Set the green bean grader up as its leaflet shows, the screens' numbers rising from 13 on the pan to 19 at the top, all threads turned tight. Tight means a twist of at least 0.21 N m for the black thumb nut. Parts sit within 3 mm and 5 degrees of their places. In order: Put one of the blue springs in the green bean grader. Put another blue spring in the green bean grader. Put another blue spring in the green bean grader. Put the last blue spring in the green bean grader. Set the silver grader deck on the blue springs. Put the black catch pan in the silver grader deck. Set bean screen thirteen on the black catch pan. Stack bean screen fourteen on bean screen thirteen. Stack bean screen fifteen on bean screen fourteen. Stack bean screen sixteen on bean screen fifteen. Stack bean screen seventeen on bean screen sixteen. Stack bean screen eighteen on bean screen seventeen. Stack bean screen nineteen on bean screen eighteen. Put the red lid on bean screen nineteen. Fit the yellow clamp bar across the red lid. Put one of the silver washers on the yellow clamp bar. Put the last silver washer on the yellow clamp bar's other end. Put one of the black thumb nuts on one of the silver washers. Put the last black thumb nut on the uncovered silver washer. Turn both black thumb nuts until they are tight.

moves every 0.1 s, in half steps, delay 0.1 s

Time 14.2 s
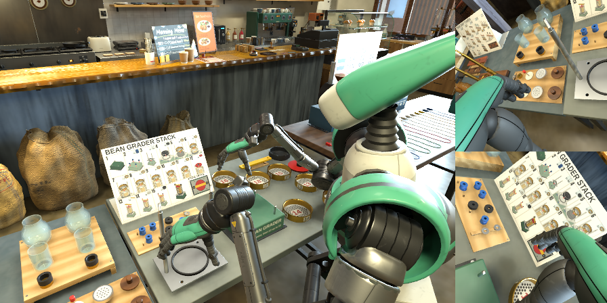C528 R506646492499600500406499535096t515488623i521606624m504606625r487607622l472604602e593652493 L478638380500600500594500465096t515512623i521394624m504394625r488393622l472396602e526649317

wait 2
Li501500500r500511501l500502501
Li502500500m501500500r500542494l502524507
Li502500500m502500500r502563467l506554496
Lr503551448l507561468
Lr502523457l504537454
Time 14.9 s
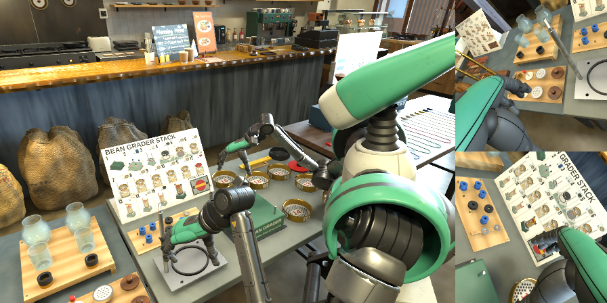C528 R505646492499600500406499535096t515488623i521606624m504606625r487607622l472604602e593652493 L478638380500600500594500465096t515512623i523395624m505394625r488437613l474423609e526649317

Ll502511463
Ll500500484
Li501502501r500499495l501500495
L493500510500502500500t500494501i501509501m500506500e491492497
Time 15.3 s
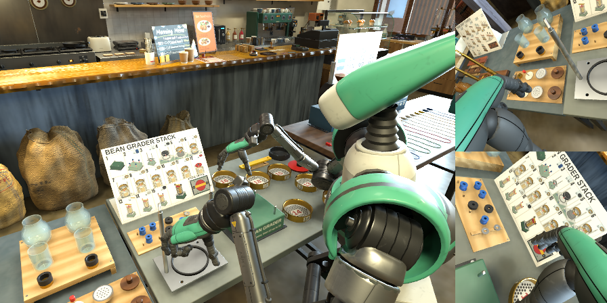C528 R506646492499600500406499535096t515488623i521606624m504606625r487607622l472604602e593652493 L478638380500600500594500465096t515512623i523394624m506394625r490460571l479461562e526649317

L479502527500506500500t500489501i500514501m500512500e477480495
L468504550500512500500t500489501i500512500m500512500r500500499e458466495
L463508573500518500500t500488500i500510500m500512500e448466513
L471506592500522500500t500487500i500511500m500512500
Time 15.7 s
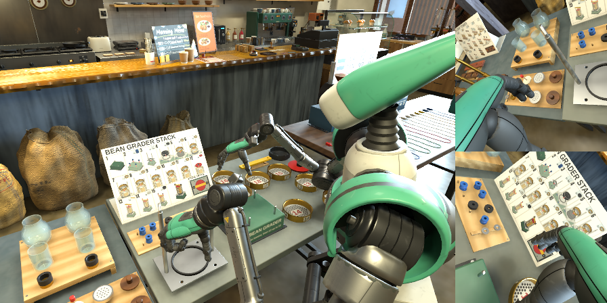C528 R506646492499600500406499535096t515488623i521606624m504606625r487607622l472604602e593652493 L474638385500600500592500461081t515502624i524408626m506404625r490459567l479461560e521645316

L490500608501524501500t500487500i500512500m500512500
L508498614501524501500t500487500i500511500m500512500
L517500617501524501500t500489500i500505500m500512500
L508508617501524501500t500492500i500505500m500505500
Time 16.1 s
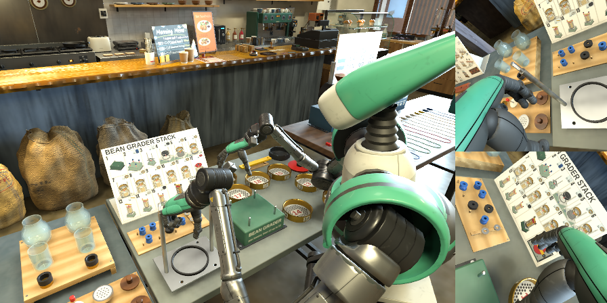C528 R505646492499600500406499535096t515488623i521606624m504606625r487607622l472604602e593652493 L471639406501600499584499446052t515487624i524422626m506419625r490460566l479461560e511643329

L494516615503524500500t500498500m500504500
L474526606503524500500t500502500i500501500m500501500
L456536597501524501500t500492499i500505499m500506499r500500498l500499499
L443542587501522501500t500498500i500501500m500501500r500500499
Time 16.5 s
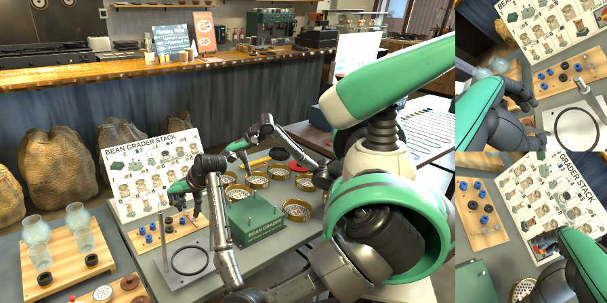C528 R505646492499600500406499535096t515488623i521606624m504606625r487607622l472604602e593652493 L470642429501600499574499433040t515481624i524426626m506426625r490460566l479461560e507641345

L439544577501522501500t500492499i500505499m500504499r500500499l500500499
L448538561503518503500t500502500i500499500m500498500r500500501l500500501
L465528541503514503500e492484523
L480516523e489484506
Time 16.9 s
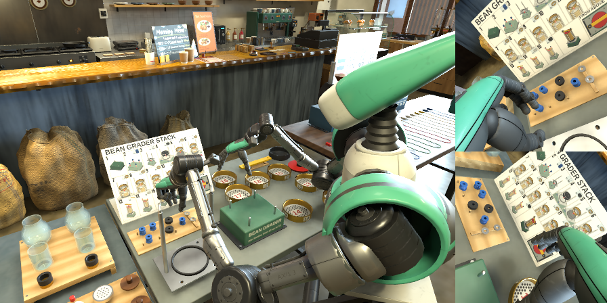C528 R505646493499600500406499535096t515488623i521606624m504606625r487607622l472604602e593652493 L459651445501600499563499422031t515475624i524430625m506430625r490460565l479461559e504637356

R501498499 L489506511e490486496
L496504504503502500500e494492494
L499500501
hold
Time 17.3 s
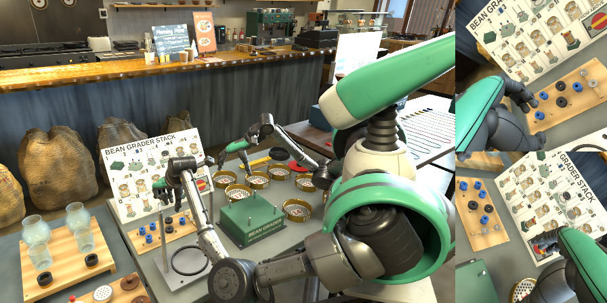C528 R506646492499600500406499535096t515488623i521606624m504606625r487607622l472604602e593652493 L456653449500600500560500420036t515478624i524428625m506427625r490460566l478461560e502634357

hold
hold
L499500499
L499500496 B500500499
L496500493500498500500 B499500497
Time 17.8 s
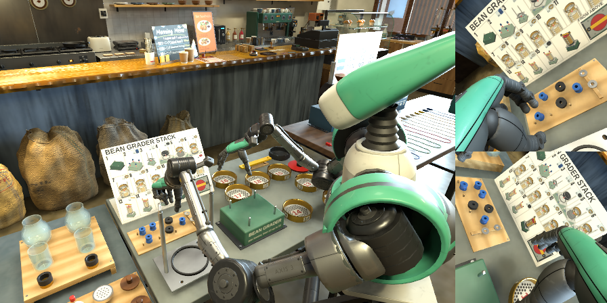C528 R506646492499600500406499535096t515488623i521606624m504606625r487607622l472604602e593652493 L455653448500600500560500420036t515478624i524428625m506427625r490460566l478461560e502634356

L494498489 B499499495
L494498486500496500500 B499499494
L493498485 B499499493
L488500483500496500500 B498499491
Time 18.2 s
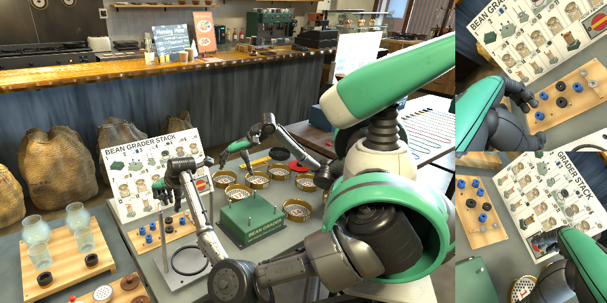C528 R507646494499600500407499537096t515488623i521606624m504606625r487607622l472604602e595652493 L455653448500600500560500420036t515478624i524428625m506427625r490460566l478461560e502634356

L487498479500496500500 B498498489
L487498476500496500500 B498498488
L486498472499496501500 B497498487
L483500469500494500500 B497498486
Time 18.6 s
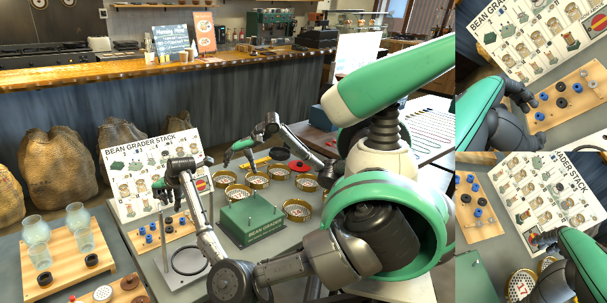C528 R512646497499600500408499540096t515488623i521606624m504606625r487607622l472604602e599652494 L455653448500600500560500420036t515478624i524428625m506427625r490460566l478461560e502634356

L483500466500492500500 B497498484
L481500465500492500500 B497498483
L478500462500494500500 B496498482
L477498461500492500500 B496497481
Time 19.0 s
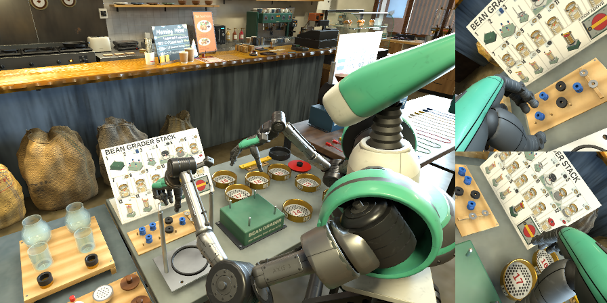C528 R518646501499600500410499544096t515488623i521606624m504606625r487607622l472604602e605652494 L455653448500600500560500420036t515478624i524428625m506427625r490460566l478461560e501635356

L477498458500492500500 B496497480
L477500458500492500500 B496497479
L474500455500492500500 B496497478
L474500452500490500500 B496497477
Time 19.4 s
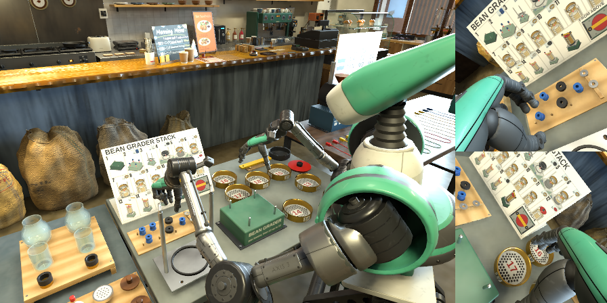C528 R527646506499600500413499549096t515488623i521606624m504606625r487607622l472604602e613652493 L455653448500600501560500420036t515478624i524428625m506427625r490460566l478461560e501636356

L473498451500490500500 B496497477
L473500451499490499500 B495497476
L471498449500490500500 B495496475
L473500448500490500500 B495496475
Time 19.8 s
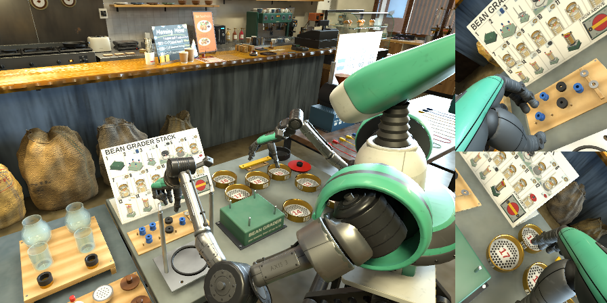C528 R537646511499600500416499555096t515488623i521606624m504606625r487607622l472604602e621652492 L455653448500600500560500420036t515478624i524428625m506427625r490460566l478461560e500636356

L471498447500490500500 B495497475
L470500448500490500500 B495497474
L470500445500490500500 B495496474
L470500445499490501500 B495496474
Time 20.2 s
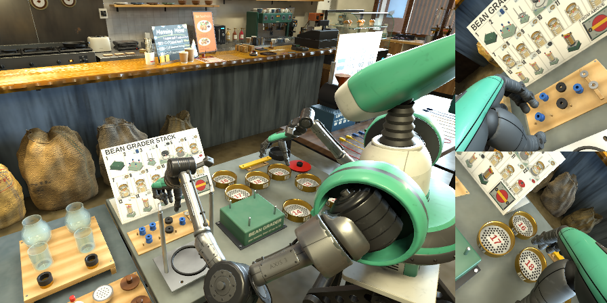C528 R548646515499600500421499561096t515488623i521606624m504606625r487607622l472604602e631652490 L455653449500600501560501420036t515478624i524428625m506427625r490460566l478461560e500636356

L471498447497490500500 B495497474
L471498447499490499500 B495497474
L470500445500490500500 B495496475
L470500448500490500500 B495496475
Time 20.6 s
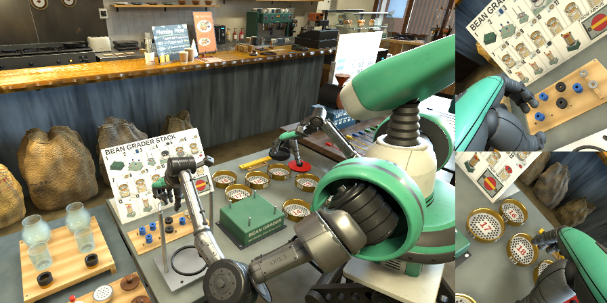C528 R560646519499600500426499567096t515488623i521606624m504606625r487607622l472604602e641652488 L455654449500600500560500420036t515478624i524428625m506427625r490460566l478461560e500635356

L471498449500490500500e498488459 B495497475
L473498451500490500500 B495497475
L473500448500490500500 B496497476
L474500452500492500500 B496497477
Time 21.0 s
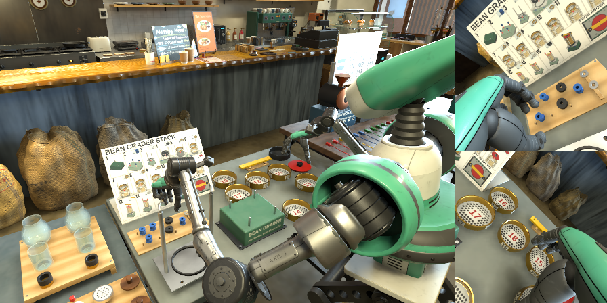C528 R571646521499600500431499572096t515488623i521606624m504606625r487607622l472604602e650652485 L455653449500600500560500420036t515478624i524428625m506427625r490460566l478461560e499633355

L473500454500492500500 B496497478
L474500455500492500500 B495497479
L477498458500492500500 B496497479
L478498459500492500500 B496497480
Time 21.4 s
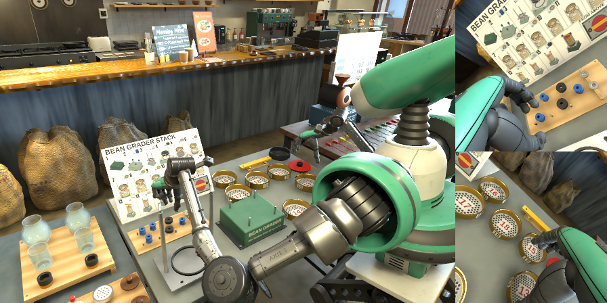C528 R581646523499600500435499576096t515488623i521606624m504606625r487607622l472604602e658652482 L455654449500600501560500420036t515478624i524428625m506427625r490460566l478461560e499631354

L477498461500492500500 B497497481
L478500465499492499500 B496497482
L480500466499494499500 B497498483
L481500468500494500500 B497498485
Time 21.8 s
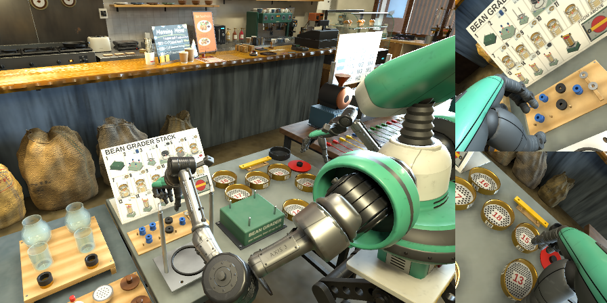C528 R590646524499600500440500580096t515488623i521606624m504606625r487607622l472604602e664652478 L455653449501600500560500420036t515478624i524428625m506427625r490460566l478461560e499630354

L483500469500494500500 B497498486
L486500475500494500500 B497498487
L488498477 B498499489
L488500480499496501500 B498499490
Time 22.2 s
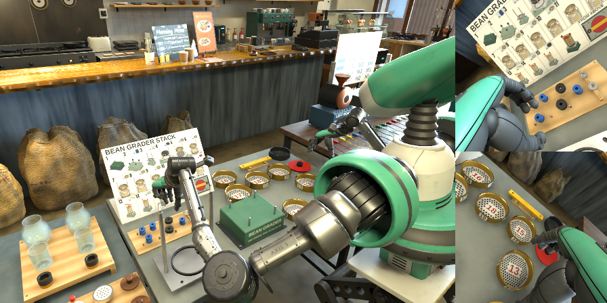C528 R597646524499600500443499582096t515488623i521606624m504606625r487607622l472604602e669652476 L456653449500600501560500420036t515478624i524428625m506427625r490460566l478461560e499628353

L487500482 B498499491
L491498486500496500500 B499499493
L494498489 B499499495
L496500493 B499499496
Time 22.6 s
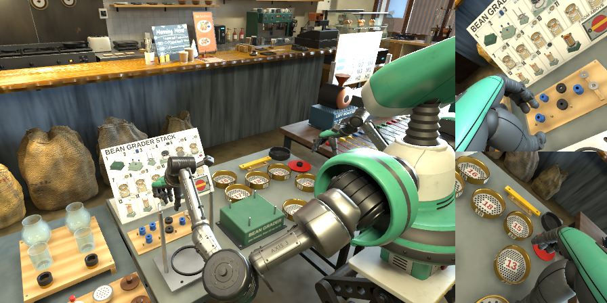C528 R600646524499600500445499583096t515488623i521606624m504606625r487607622l472604602e672652474 L455653449500600500560500420036t515478624i524428625m506427625r490460566l478461560e499627353

L497500494 B500499497
hold
hold
hold
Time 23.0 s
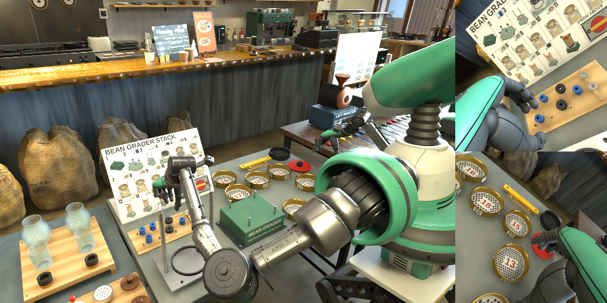C528 R602646525499600500445499584096t515488623i521606624m504606625r487607622l472604602e673652473 L455653450500600500560500420036t515478624i524428625m506427625r490460566l478461560e499626353

hold
L503504514500508500500
L505512530500516500500
L508522547500526500500
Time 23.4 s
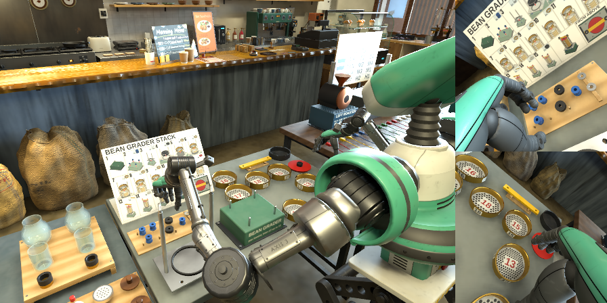C528 R602646525499600500445499584096t515488623i521606624m504606625r487607622l472604602e673652474 L456654451500600500557500417036t515478624i524428625m506427625r490460566l478461560e499627354

L511530561500534500500
L512536568500540500500
L512538568501540501500
L511544564501540501500
